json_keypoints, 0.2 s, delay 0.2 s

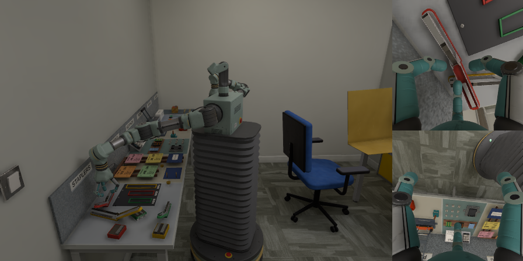R 240 -422 312, 0 0 -100, 0 100 0, 142, tips 0 -82 147, 71 41 147, -71 41 147. L 454 636 72, 2 -3 -100, -87 -48 0, 42, tips 0 29 133, 25 -14 133, -25 -14 132. Base. Camera -468 1457 799, 40 -85 -33, -91 -42 -3
{"right": {"points": [240.6, -422.1, 432.3, 240.3, -503.2, 312.3, 240.3, -341.1, 312.3], "thumb": [0.0, -81.8, 146.7], "index": [70.7, 40.8, 146.7], "middle": [-70.7, 40.8, 146.7]}, "left": {"points": [451.7, 639.5, 192.4, 426.5, 621.4, 72.4, 480.7, 651.4, 72.5], "thumb": [0.0, 29.3, 132.6], "index": [25.1, -14.5, 132.8], "middle": [-24.7, -14.4, 132.4]}, "base": [0.0, 0.0, 0.000]}

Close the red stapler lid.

{"right": {"points": [240.8, -421.3, 432.6, 240.4, -502.5, 312.7, 240.4, -340.4, 312.5]}, "left": {"points": [400.8, 715.9, 228.0, 364.9, 687.8, 108.2, 445.0, 729.4, 108.4], "thumb": [0.0, 42.4, 145.6], "index": [37.5, -21.9, 145.8], "middle": [-37.8, -21.9, 145.5]}, "base": [0.0, -0.1, 0.000]}
